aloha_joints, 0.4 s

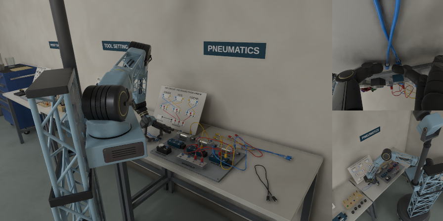R joints -63 74 15 79 137 -67 -89, 347 568 11, 26 -55 -80, 96 25 14, 20, tips 0 -23 158, 30 122 160, 0 20 159, -30 124 157. Torso joints 662. Camera 58 -880 795, 23 90 -37, 96 -27 -6
[-1.107, 1.284, 0.268, 1.373, 2.383, -1.175, -1.555, 0.13, 0.000, -0.023, 0.158, 0.030, 0.122, 0.160, 0.000, 0.020, 0.159, -0.030, 0.124, 0.157, 0.662]

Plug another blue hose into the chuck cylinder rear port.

[-1.106, 1.288, 0.270, 1.367, 2.384, -1.178, -1.562, 0.09, 0.000, -0.018, 0.157, 0.030, 0.125, 0.157, 0.000, 0.016, 0.160, -0.030, 0.125, 0.157, 0.662]
